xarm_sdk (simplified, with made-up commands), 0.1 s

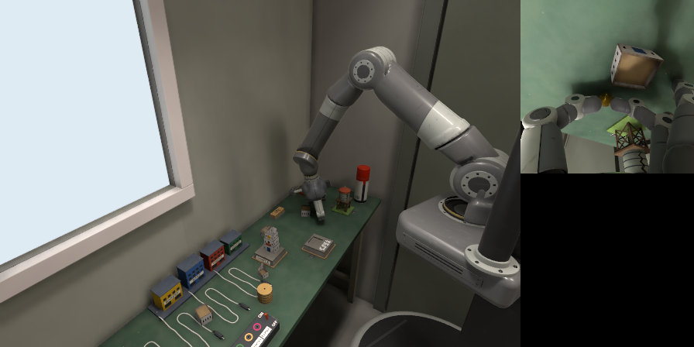R 546 87 685, -8 -23 -97, 85 -52 5, 12, tips 0 -21 158, 30 106 171, 0 15 160, -30 108 171. Camera -240 778 1361, 80 -42 -42, -48 -87 -5
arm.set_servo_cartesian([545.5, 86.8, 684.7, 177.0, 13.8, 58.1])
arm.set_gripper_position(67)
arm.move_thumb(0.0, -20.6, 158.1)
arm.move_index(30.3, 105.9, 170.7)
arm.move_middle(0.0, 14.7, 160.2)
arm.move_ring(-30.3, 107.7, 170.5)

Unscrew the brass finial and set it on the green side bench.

arm.set_servo_cartesian([544.9, 90.0, 685.4, 177.3, 5.3, 57.7])
arm.set_gripper_position(0)
arm.move_thumb(0.0, -15.6, 155.7)
arm.move_index(30.3, 97.9, 175.7)
arm.move_middle(0.0, 7.2, 156.6)
arm.move_ring(-30.3, 106.9, 171.2)
